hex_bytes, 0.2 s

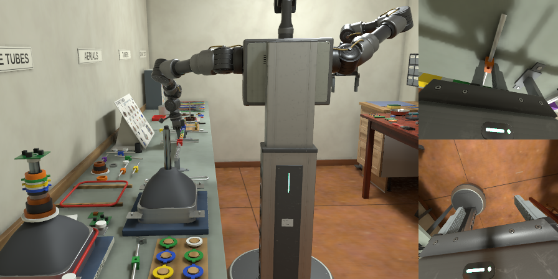R 700 204 1945, 1 100 0, 100 -1 5, 110. L -177 492 2097, 16 99 1, -9 0 100, 17. Base. Camera 516, 0 23 97, 100 2 0

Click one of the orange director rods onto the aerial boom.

8008008008008008000008028007F9800800800FFF800800800
